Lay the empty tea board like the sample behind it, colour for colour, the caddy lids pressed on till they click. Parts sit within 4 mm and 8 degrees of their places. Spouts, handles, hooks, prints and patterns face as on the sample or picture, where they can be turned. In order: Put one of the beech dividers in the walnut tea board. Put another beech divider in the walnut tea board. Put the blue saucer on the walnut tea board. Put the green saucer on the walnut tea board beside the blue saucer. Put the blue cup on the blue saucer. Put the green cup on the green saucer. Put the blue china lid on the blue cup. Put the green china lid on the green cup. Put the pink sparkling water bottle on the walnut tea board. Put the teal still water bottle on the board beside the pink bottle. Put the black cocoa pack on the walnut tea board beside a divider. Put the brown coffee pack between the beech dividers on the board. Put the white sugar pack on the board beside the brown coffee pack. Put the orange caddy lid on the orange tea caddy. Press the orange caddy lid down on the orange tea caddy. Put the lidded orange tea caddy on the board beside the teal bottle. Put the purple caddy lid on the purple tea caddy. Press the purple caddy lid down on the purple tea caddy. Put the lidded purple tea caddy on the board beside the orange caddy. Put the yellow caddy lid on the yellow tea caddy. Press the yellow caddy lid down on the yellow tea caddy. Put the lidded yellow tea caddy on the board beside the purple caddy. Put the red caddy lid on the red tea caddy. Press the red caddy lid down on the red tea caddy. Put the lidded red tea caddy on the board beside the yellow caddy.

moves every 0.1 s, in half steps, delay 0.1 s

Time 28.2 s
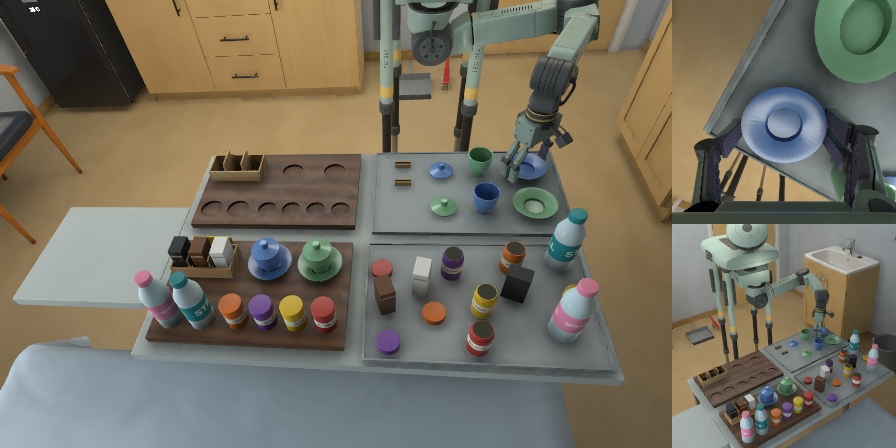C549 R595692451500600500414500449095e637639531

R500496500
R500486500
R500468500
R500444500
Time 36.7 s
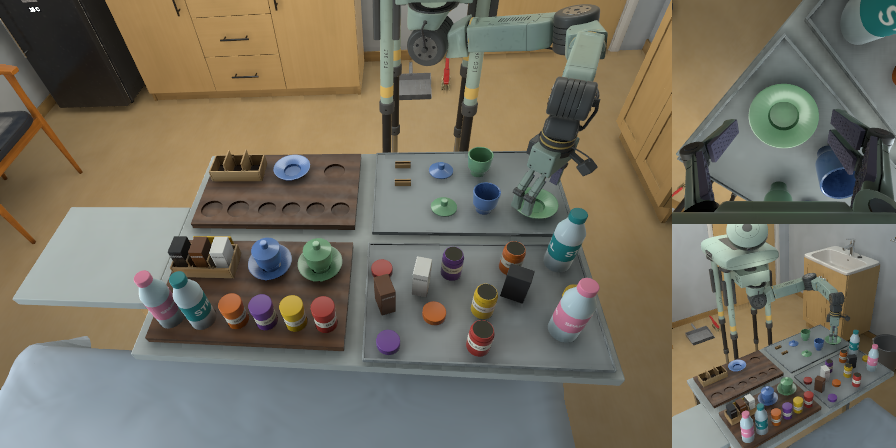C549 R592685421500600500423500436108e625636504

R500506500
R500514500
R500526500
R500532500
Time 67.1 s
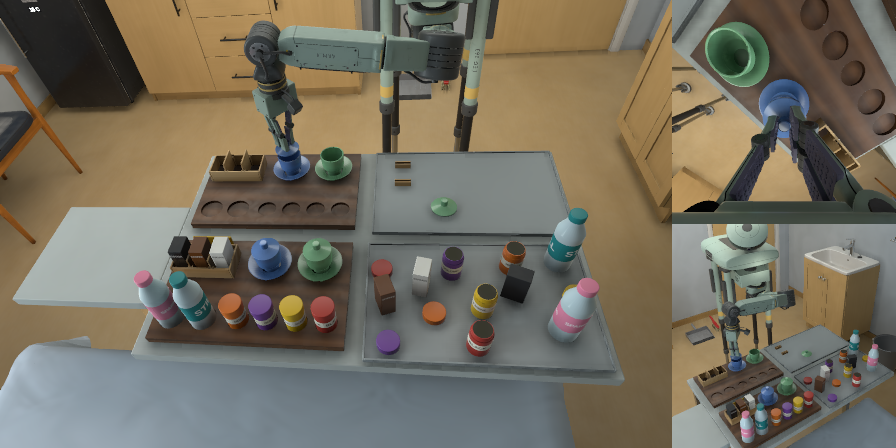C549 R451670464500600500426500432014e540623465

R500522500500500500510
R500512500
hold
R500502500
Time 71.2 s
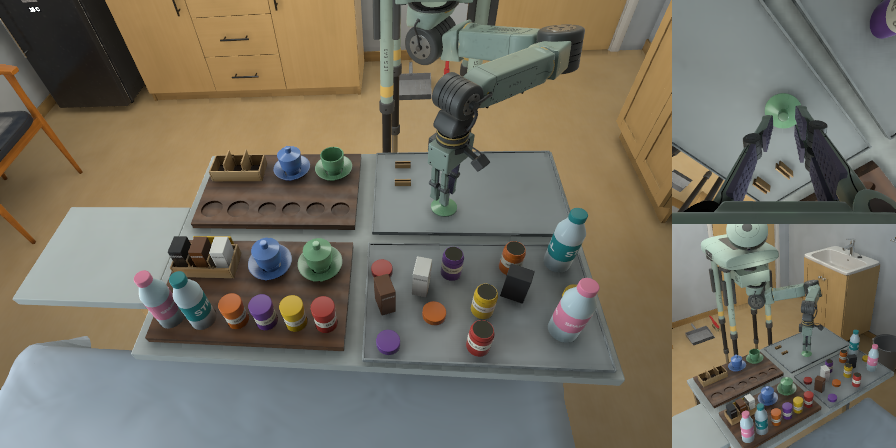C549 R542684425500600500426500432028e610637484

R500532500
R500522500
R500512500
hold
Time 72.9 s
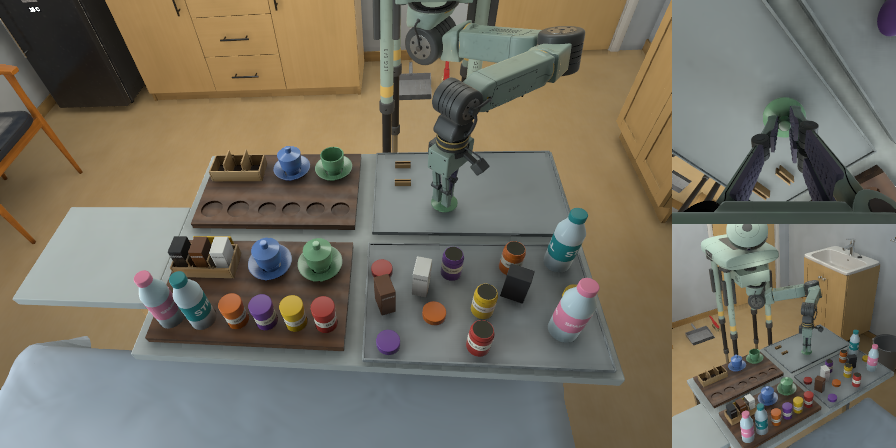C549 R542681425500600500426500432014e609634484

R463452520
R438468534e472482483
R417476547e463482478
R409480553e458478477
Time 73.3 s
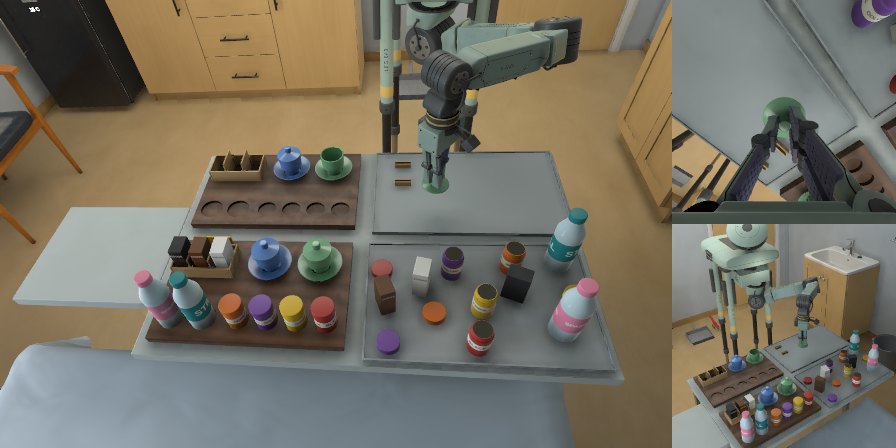C549 R533671431500600500427500432014e603629481

R407480552e452474476
R405480553e448476474
R403480555e442476473
R405478556e436474475
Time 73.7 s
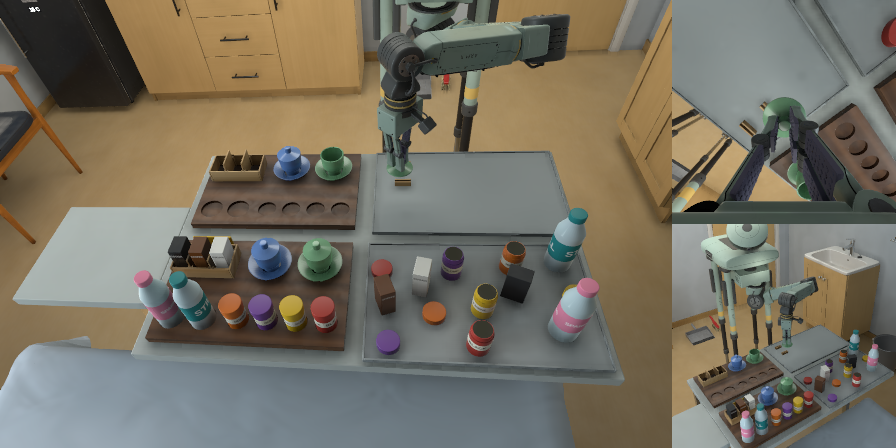C549 R513667442500600500426500432014e592623476

R403478555e430474477
R407478552
R408480551
R414482549
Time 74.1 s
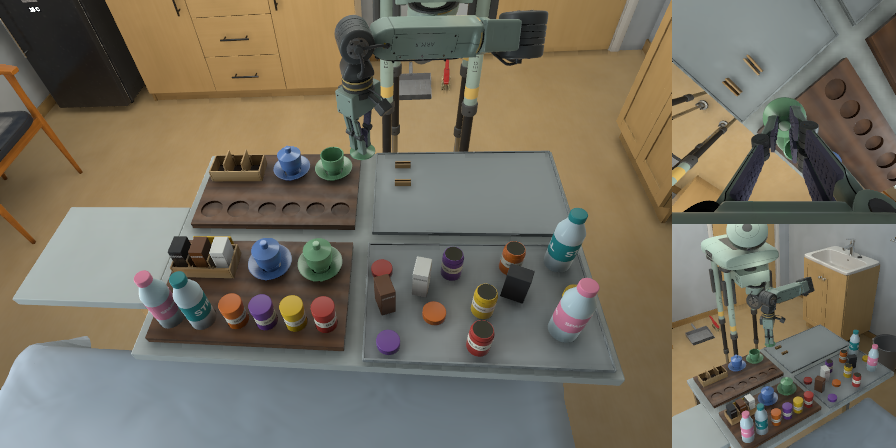C549 R493662453500600500426500432014e577617472

R425488543e433498480
R450510530e455528473
R474534515e476536478
R489540506e493526488
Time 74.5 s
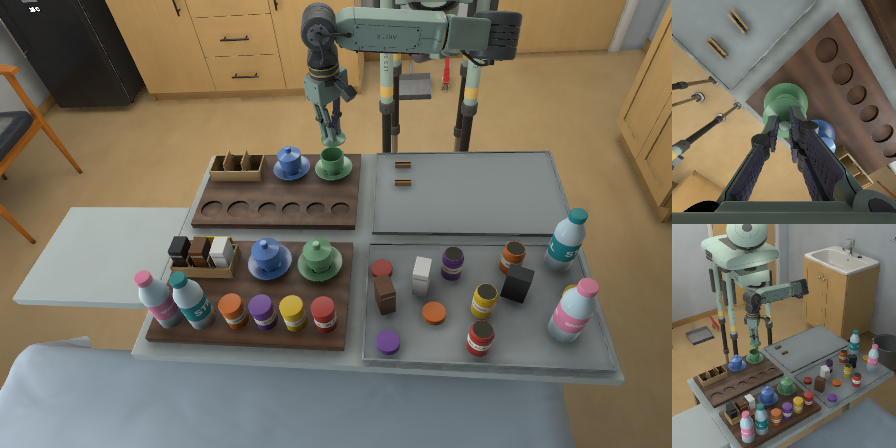C549 R479663461500600500426500432014e567620467

R497528502e501514494
R500516500
R502508499
hold
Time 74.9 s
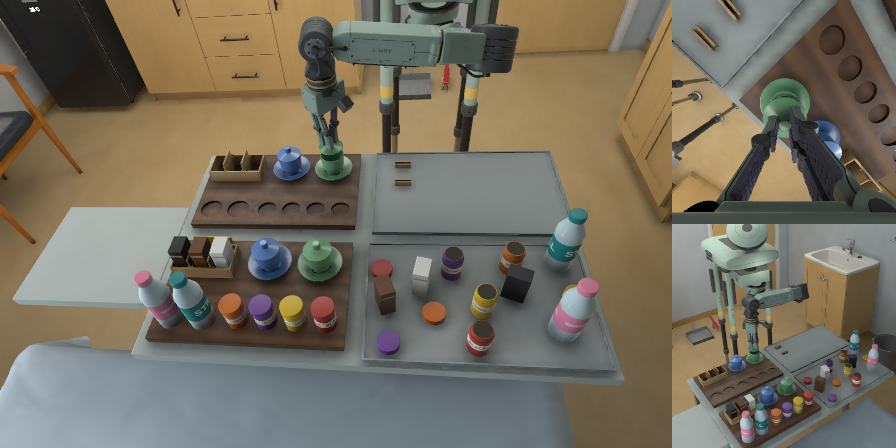C549 R478668462500600500426500432014e567622466

R500500500
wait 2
R500510500
R500522500
R500526500
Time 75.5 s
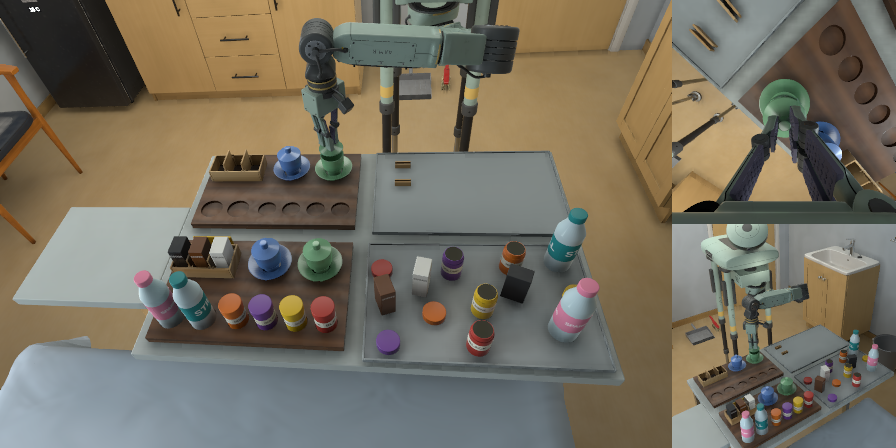C549 R478670462500600500426500432014e567623466

R500520500500500500510
R500512500
hold
hold
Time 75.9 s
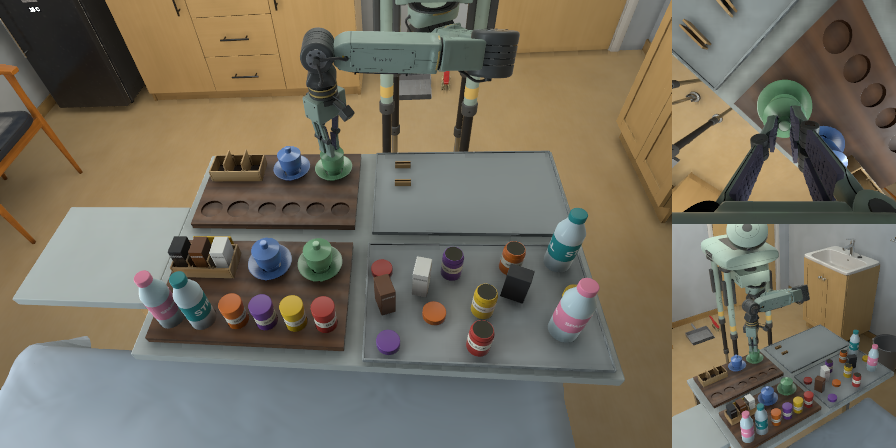C549 R478673462500600500426500432021e568624466

R500498500
R500492500
R500482500
R500468500
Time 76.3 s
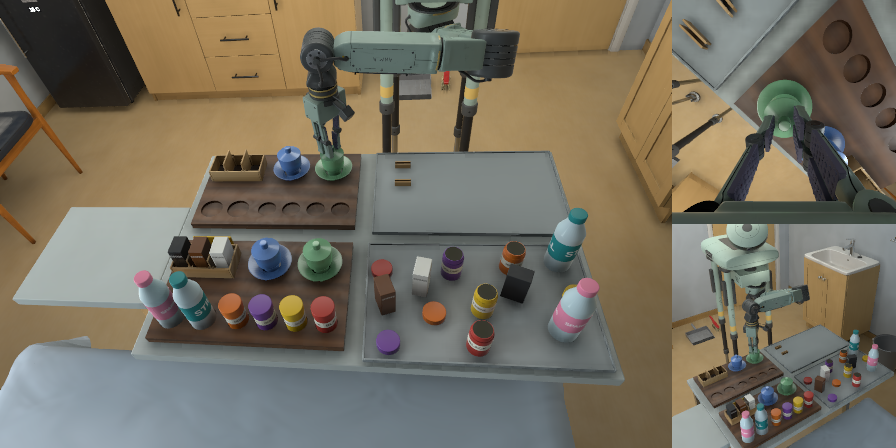C549 R478672462500600500426500432024e568624466

R500458500
R500462500
R500476500
R500490500
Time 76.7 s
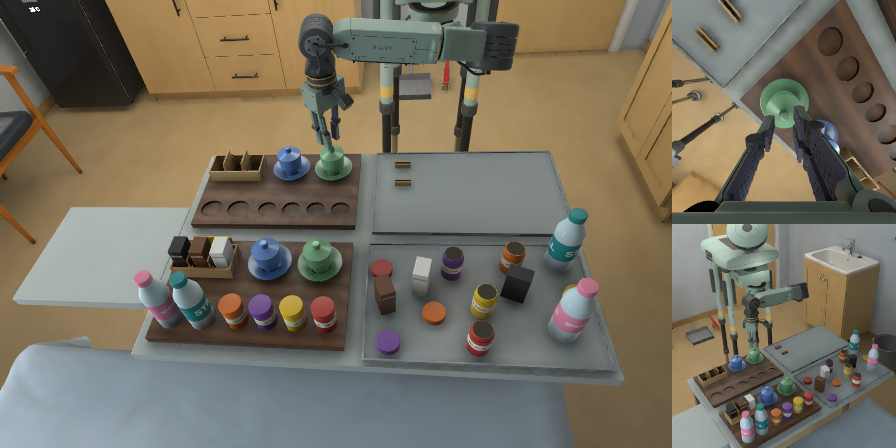C549 R478665462500600500427500432024e567620467

R500496500
hold
hold
hold
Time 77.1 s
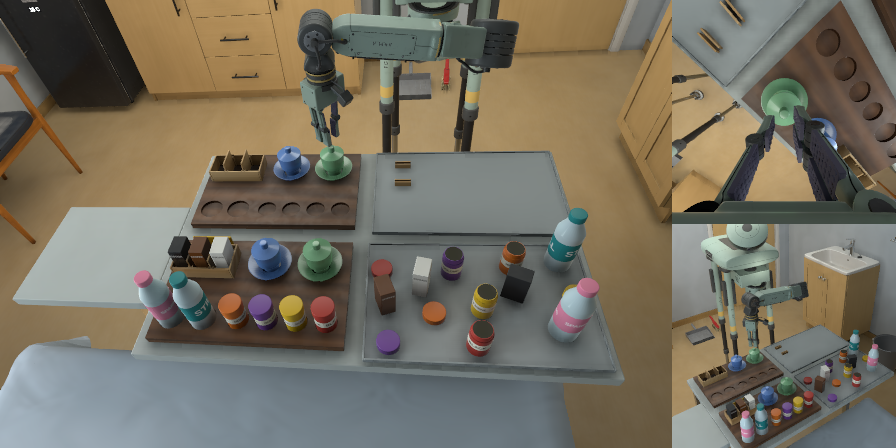C549 R478664462500600500426500432024e567620467

B507501500
B519502500
B533503500
B544504500
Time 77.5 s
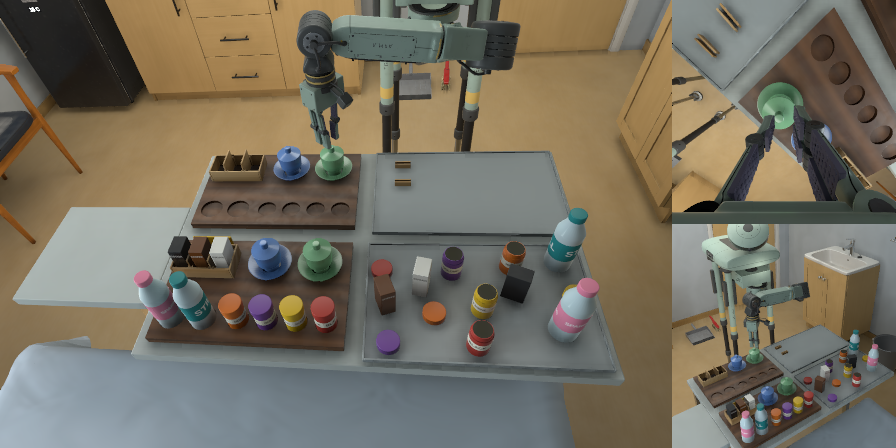C549 R478664455500600500426500432024e566620460

B553504500
B561505500
B564505500
B564505499
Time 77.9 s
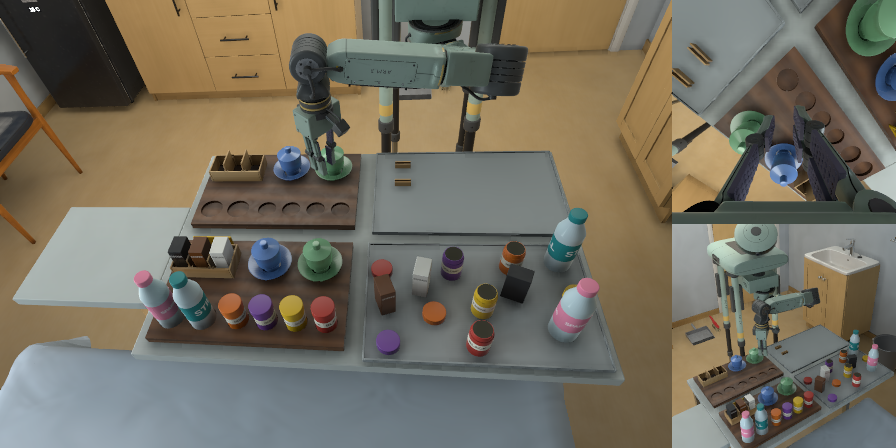C549 R475664430500600500426500432024e564620436

B561505499
B554505500
B544504500
B533503500
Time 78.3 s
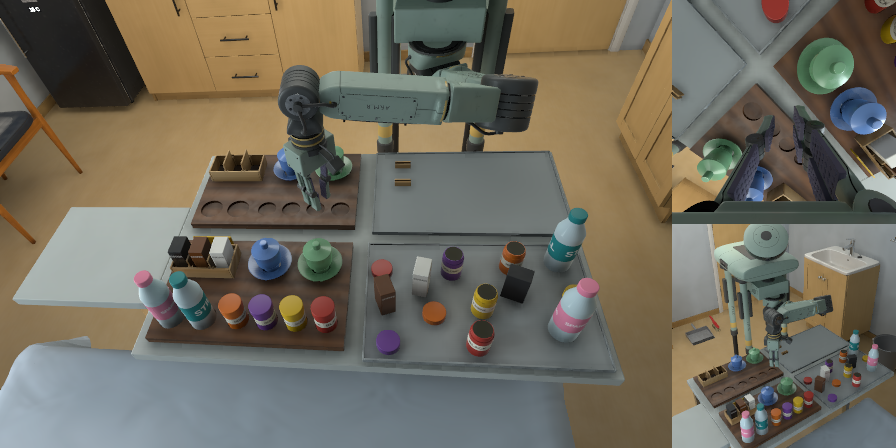C549 R473664407500600500426500432024e561620413

B520502500
hold
hold
hold
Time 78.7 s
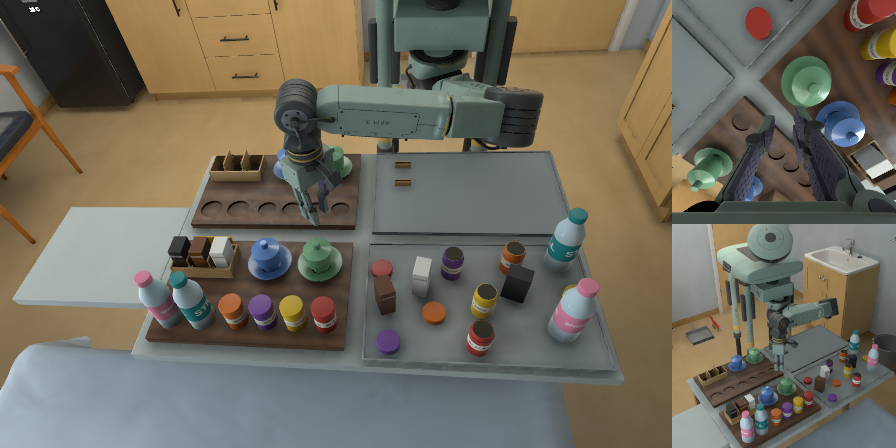C549 R472664402500600500426500432024e561620407

hold
hold
hold
R504488499
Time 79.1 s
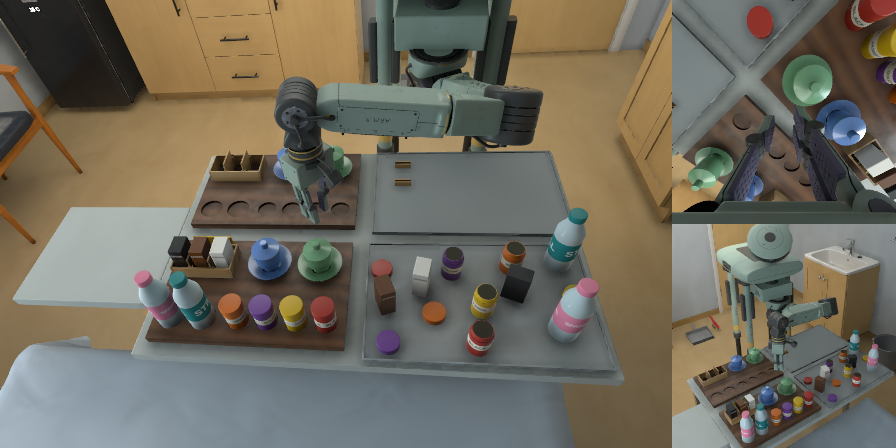C549 R472664402500600500426500432024e561620408

R511478494500502500519
R534476482500508500500
R559480469500512500500
R579484459500516500500
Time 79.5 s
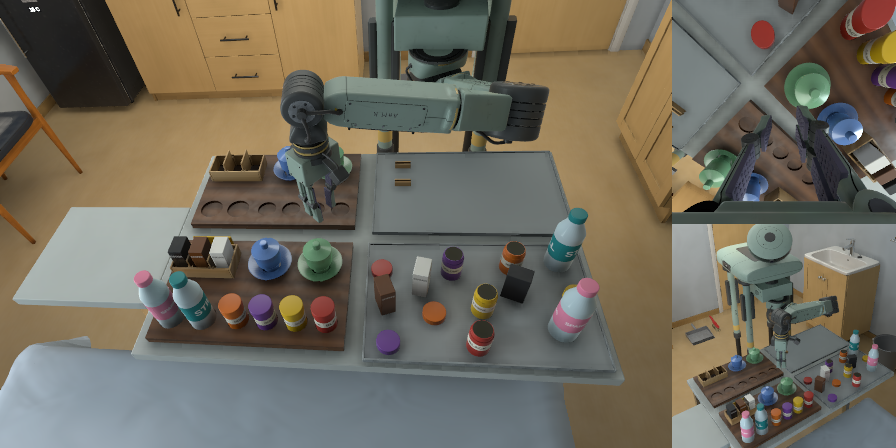C549 R479659398500600500423500436039e566619409

R591484455500520500500
R597484450500522500500e572526516
R597486450500522500500e565526517
R597486450499520498500e562506529
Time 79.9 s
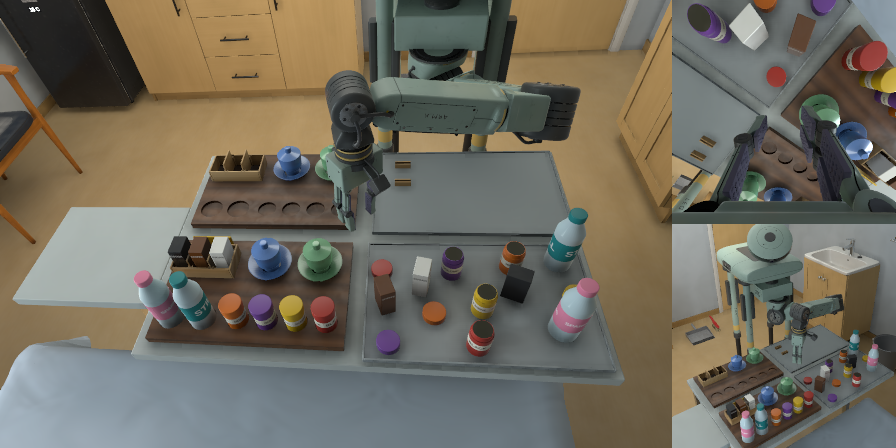C549 R499656388499600500414499448043e581624413

R597486450499520498500e559488539
R596484451499520498500
R594486452499520498500e545492534
R596486451502522499500e540486537
